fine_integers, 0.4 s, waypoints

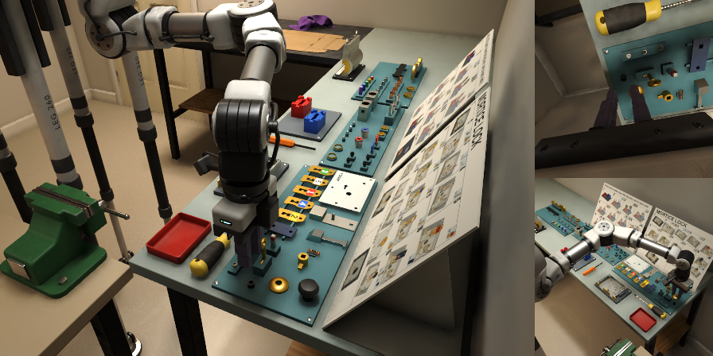R 742 -325 77, 0 0 -100, 3 100 0, 22. Camera 967 -725 529, -36 75 -56, 91 42 -2
74182,-32515,7738,-402,-31410,-28,2174

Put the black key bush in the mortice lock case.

74140,-32545,1676,-400,-31421,1,2174
